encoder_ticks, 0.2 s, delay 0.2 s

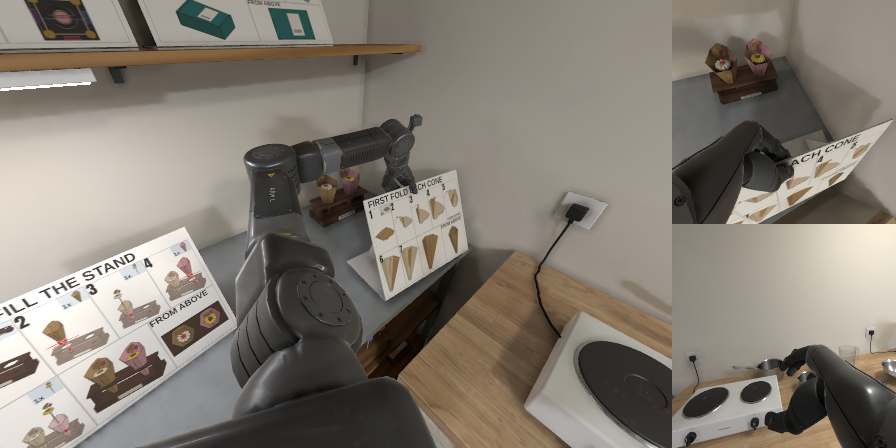R joints 85 108 -77 123 140 -25 1, 381 -336 396, 35 74 -58, 90 -10 41, 63, tips 15 8 125, 24 85 125, 6 85 125, -10 41 66, -22 39 60. L joints 56 94 -53 82 76 -68 116, 410 689 260, 65 -21 -73, 26 -85 47, 0, tips 15 -40 124, 21 -52 126, 3 -52 124, -13 -50 122, -28 -49 109. Torso joints 380. Base. Head 75 36. Camera 12 86 637, 20 78 -59, 97 -25 0
3016,3279,1167,3447,3638,1764,2058,63,15,8,125,24,85,125,6,85,125,-10,41,66,-22,39,60,2688,3122,1444,2976,2908,1272,3372,0,15,-40,124,21,-52,126,3,-52,124,-13,-50,122,-28,-49,109,380,0,0,2048,2906,2461

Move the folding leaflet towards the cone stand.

3017,3279,1166,3447,3638,1763,2058,62,16,7,125,24,85,125,6,86,125,-10,41,66,-21,39,59,2691,3128,1448,2980,2914,1265,3369,0,20,-77,103,18,-28,114,4,-45,120,-11,-44,119,-28,-50,109,380,0,0,2048,2906,2461
